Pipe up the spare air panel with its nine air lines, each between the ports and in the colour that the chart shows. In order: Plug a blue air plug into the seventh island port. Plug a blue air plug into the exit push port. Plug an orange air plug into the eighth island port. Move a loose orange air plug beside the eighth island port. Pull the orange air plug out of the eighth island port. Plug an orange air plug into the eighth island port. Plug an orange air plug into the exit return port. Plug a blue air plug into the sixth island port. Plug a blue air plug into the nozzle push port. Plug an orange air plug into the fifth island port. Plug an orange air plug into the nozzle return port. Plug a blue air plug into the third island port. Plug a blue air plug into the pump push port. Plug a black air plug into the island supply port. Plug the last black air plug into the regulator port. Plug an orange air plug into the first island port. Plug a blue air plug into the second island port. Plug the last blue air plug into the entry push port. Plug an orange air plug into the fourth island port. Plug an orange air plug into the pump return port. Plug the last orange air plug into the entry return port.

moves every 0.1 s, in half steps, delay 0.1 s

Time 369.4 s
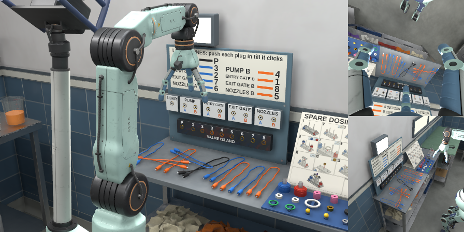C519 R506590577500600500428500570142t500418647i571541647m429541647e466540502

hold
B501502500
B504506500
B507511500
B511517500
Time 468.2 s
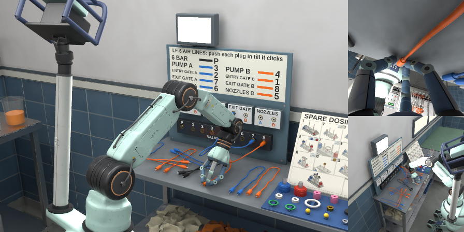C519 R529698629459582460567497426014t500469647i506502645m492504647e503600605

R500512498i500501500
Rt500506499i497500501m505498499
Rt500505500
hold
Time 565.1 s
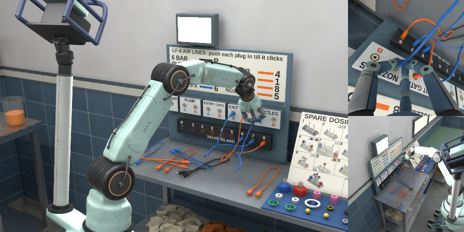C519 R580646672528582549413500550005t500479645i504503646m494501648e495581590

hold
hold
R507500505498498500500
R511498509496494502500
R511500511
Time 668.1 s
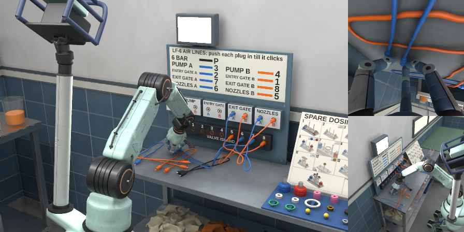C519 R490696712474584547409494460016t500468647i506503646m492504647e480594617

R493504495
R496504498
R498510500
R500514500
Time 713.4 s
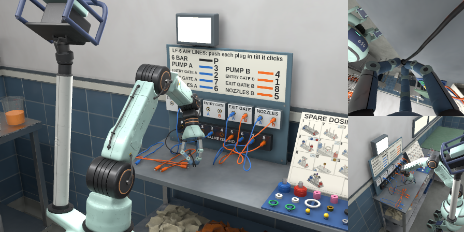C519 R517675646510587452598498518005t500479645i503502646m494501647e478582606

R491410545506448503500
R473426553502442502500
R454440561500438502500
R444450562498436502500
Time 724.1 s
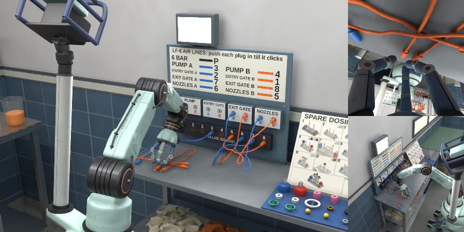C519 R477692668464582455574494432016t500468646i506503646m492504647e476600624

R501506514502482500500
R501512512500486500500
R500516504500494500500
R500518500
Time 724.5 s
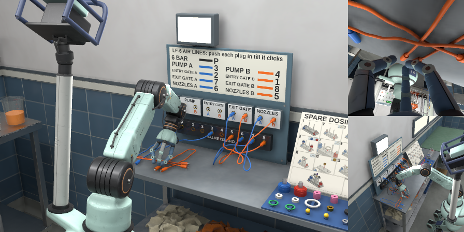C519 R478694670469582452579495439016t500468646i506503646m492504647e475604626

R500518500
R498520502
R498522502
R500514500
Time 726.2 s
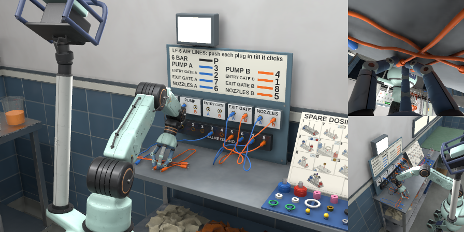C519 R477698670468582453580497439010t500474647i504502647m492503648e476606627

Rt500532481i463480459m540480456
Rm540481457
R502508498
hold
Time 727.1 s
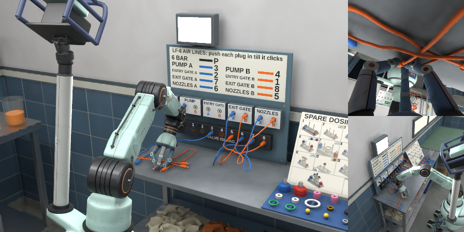C519 R476696668468582452580497440005t500478644i503501645m494500646e474601624

R478452444504472500500
R493420469508454497500t500526486i467482467m536483465
R503406488510444497500t500529484i465480462m538481460
R508410495512438499500t500530482i464480459m540481457
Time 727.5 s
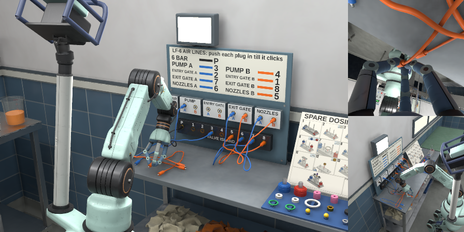C519 R473686658478584450590498457005t500477644i503501645m494500646e470589617

R517426504512430501500t500528484i465481463m538482461
R525442511512426501500i465480462m538481460
R530454519512424501500t500530483i464480460m539481458
R532462523510424503500
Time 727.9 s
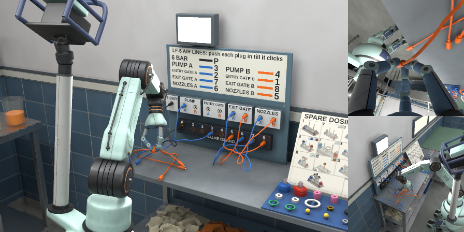C519 R477670658503589454600500506005t500477644i503501645m494500646e463579609

R533470525508424503500t500525487i468482468m535483466
R533476527506424503500t500520490i472484475m531485473
R531484531504422502500
R532488533502422500500t500524488i469482470m534483468
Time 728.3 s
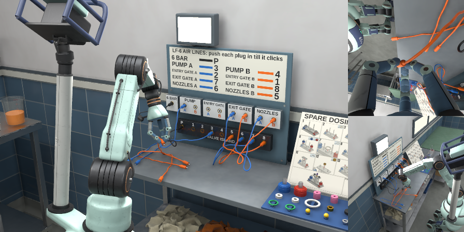C519 R486663665526592470576500565005t500477645i503501646m494500647e461574603

R532492537500422496500t500527485i466481465m537482463
R534494539499422494500t500530482i464480459m540481457
R534496541499422492500
R537496543501424492500
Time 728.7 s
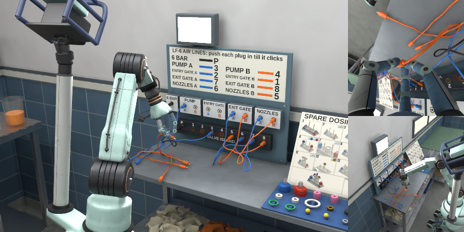C519 R492661672539591487534498594005t500478645i503501645m494500646e460572601

R535498545501426492500
R535500547503424490500
R530506553505424487500
R524512558505428487500
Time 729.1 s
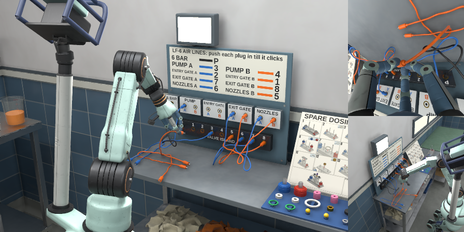C519 R501661684546588516471497596005t500478644i503501645m494500646e462570597

R517522565505432487500
R513530571507434487500
R508538578511440489500
R508546580511446491500
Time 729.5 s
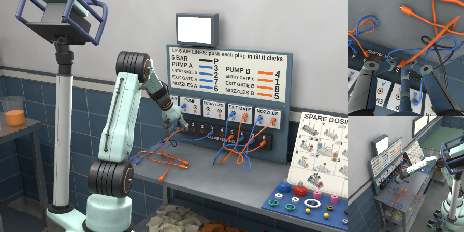C519 R505666699539582541428500570005t500478644i503501645m494500646e465574601

R512548577509460491500
R517542571507474493500
R515528553506488497500
R515512531
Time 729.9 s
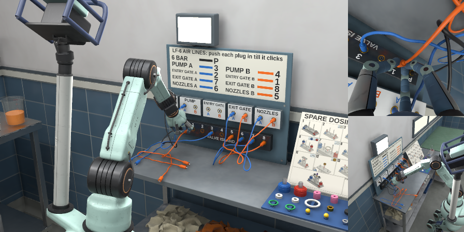C519 R507675716531578555412501548005t500478644i503501645m494500646e470582611

Rt500528484i466480463m538481461
Rt500522488i470483472m533484470
R500500500t500521490i472484475m531485473
hold
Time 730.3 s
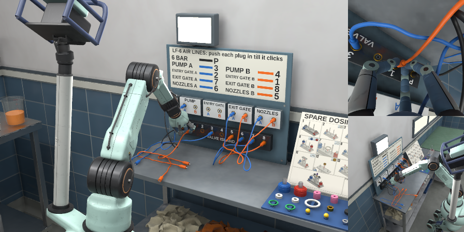C519 R509675718531577556412501548005t500477644i503501645m494500646e470583612

R502502502500498500500
R507502509502496500500
R514502517502494500500
R514502517
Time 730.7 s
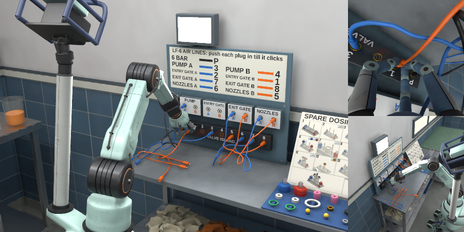C519 R509675719530577557412501547006t500477645i503501646m494500647e471584612

R509502513
R507500511
R507502509
R507502511t500525487i469483470m534484468
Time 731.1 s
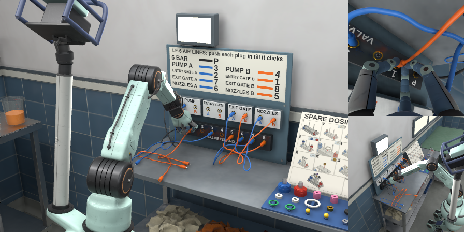C519 R511676722529577557411500545006t500477645i503501646m494500646e472586614

R507502513t500528485i466481465m537482463
Rt500530482i463480459m539481458
hold
hold
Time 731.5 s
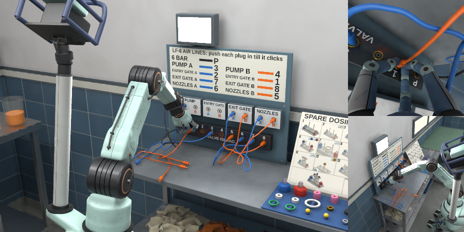C519 R512676723529577557411500545005t500478644i504501645m494500646e472587615

R507502511
R507504513
R509504513
R510504515
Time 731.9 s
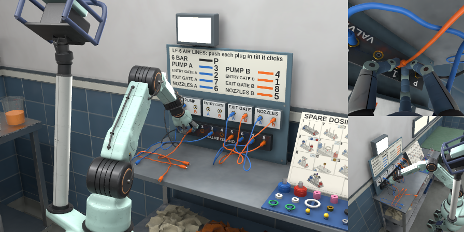C519 R512676723529577557411500545004t500478644i504502646m495501646e472588615

Ri463479459
R507504513
hold
hold
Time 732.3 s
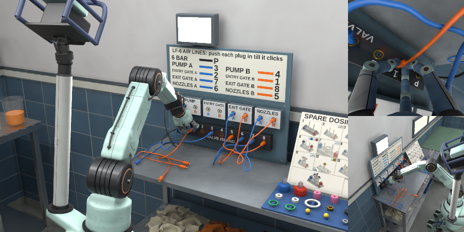C519 R513676724529577557411501545004t500479644i504502646m495501646e473588615

R503502506
R500502502
R498502498
R498502496m539480458
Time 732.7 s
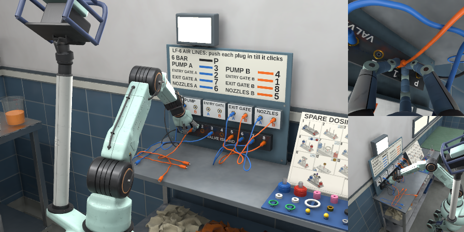C519 R513676724529576557411500545004t500479644i503502646m494501646e472588615

Rt500527485i465480463m537481462
Ri465479462m538481461
Rt500529483i464479459m539480458
hold
hold
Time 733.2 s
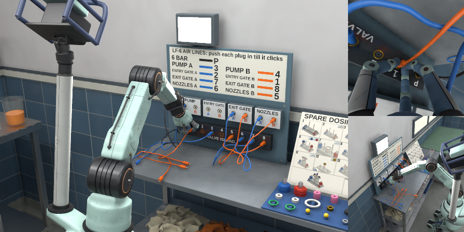C519 R512676724529576558411501545005t500478644i503502646m494500646e472587615

Rt500512494i476486479m527488478
Rt500488500i502501500m499504500
Rt500483500
Rt500482499
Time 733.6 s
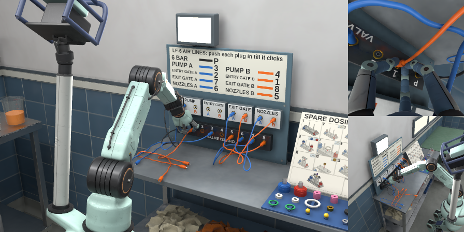C519 R512676724529576558411501545010t500473644i505502646m493501647e472587615

Rt500493501m501502500
Rt500504502
Rt500508502
hold
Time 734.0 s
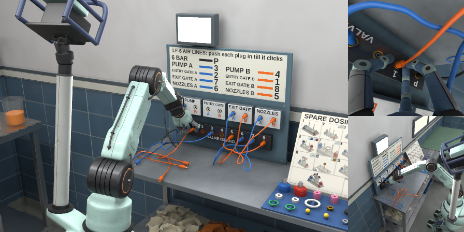C519 R512676723529577557411500545019t500464645i506504646m492504647e472587615

Rt500502501
hold
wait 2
R497488490
R494476477
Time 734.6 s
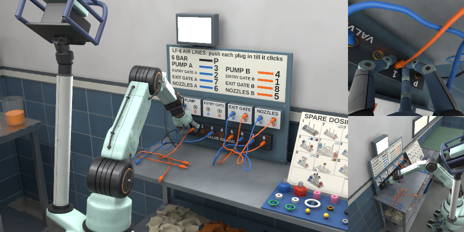C519 R512676723529577557411500545016t500468647i506504646m492504647e472586614

R491468447
R490466423
R475462414496506502500
R457462416492516505500
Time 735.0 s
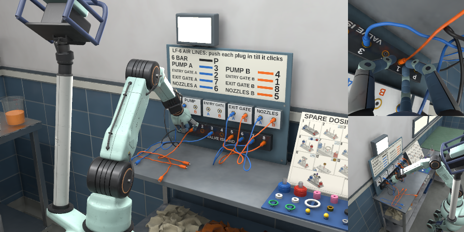C519 R510669710530576557411500546016t500468647i507504646m492504647e469575602

R446462423487530507500
R445462433483544512500
R443464437482554516500
R444470441482560518500
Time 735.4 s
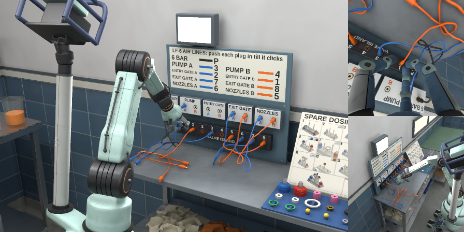C519 R500662695536582545422500563016t500468647i507503646m492504647e464569594

R447482449484566518500
R448494459488572517500
R447504473492576517500
R446510483496576517500
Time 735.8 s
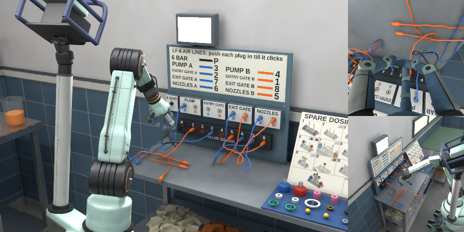C519 R489658683539590518460499592016t500468647i507503646m492504647e459568593

R447514489498578516500
R449516493499578514500
R449516495501576512500
R449518497503576512500
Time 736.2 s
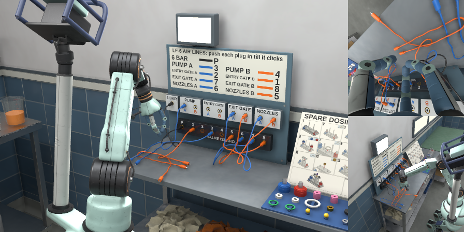C519 R478660680532595495517499599016t500468647i507503646m492504647e457572602

R450518499505576512500
R452520501505576510500
R456522502505574506500
R456524506504574504500
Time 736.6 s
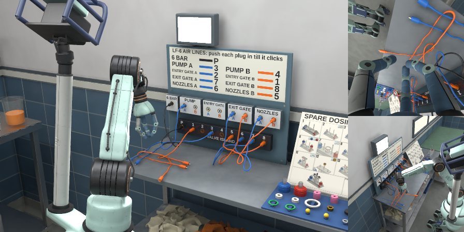C519 R465665679517597483572500569016t500468647i507503646m492504647e455577609

R459530512504576502500
R461534516500576500500
R464540520494576499500
R466544522488574497500
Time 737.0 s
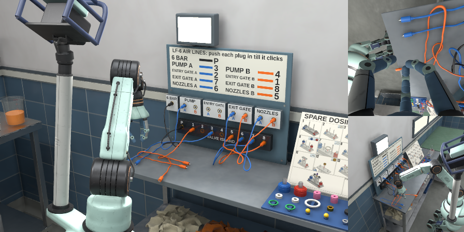C519 R456671682505597477598500519016t500468647i507503646m492504647e454584616

R468552523480572498500
R468558525474568501500
R470564525466562505500
R476562523465554510500
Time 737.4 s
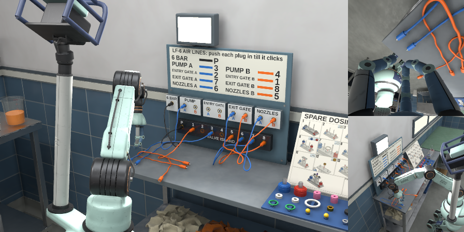C519 R449681686492593464596498473016t500468647i507503646m492504647e454596627

R484550518471540511500
R491534511481526508500
R496518504490512505500
R498506500496504502500
